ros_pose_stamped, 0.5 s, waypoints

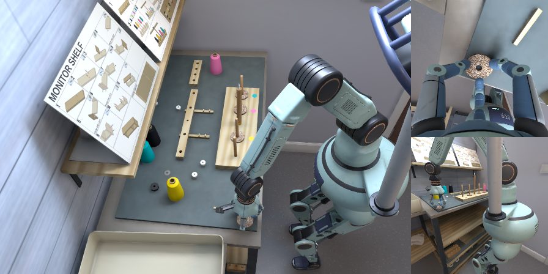R 354 236 894, 0 0 -100, -17 -99 -1, 40, tips 0 -28 146, 25 14 146, -25 14 146. Base. Camera 374 771 2053, 10 -61 -79, -100 -6 -8
pose: {position: {x: 0.3540, y: 0.2358, z: 0.8938}, orientation: {x: -0.996, y: 0.085, z: -0.002, w: 0.003}}
gripper: {position: 0.0405}
thumb: {thumb_x: 0.0000, thumb_y: -0.0275, thumb_z: 0.1460}
index: {index_x: 0.0247, index_y: 0.0144, index_z: 0.1459}
middle: {middle_x: -0.0248, middle_y: 0.0141, middle_z: 0.1461}
base: {forward: 0.0000, left: 0.0000, turn_left: 0.000}

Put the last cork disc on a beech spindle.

pose: {position: {x: 0.3535, y: 0.1730, z: 0.9548}, orientation: {x: -0.993, y: 0.117, z: -0.025, w: -0.001}}
gripper: {position: 0.0255}
thumb: {thumb_x: 0.0000, thumb_y: -0.0160, thumb_z: 0.1427}
index: {index_x: 0.0117, index_y: 0.0065, index_z: 0.1415}
middle: {middle_x: -0.0114, middle_y: 0.0065, middle_z: 0.1417}
base: {forward: 0.0000, left: -0.0001, turn_left: 0.000}
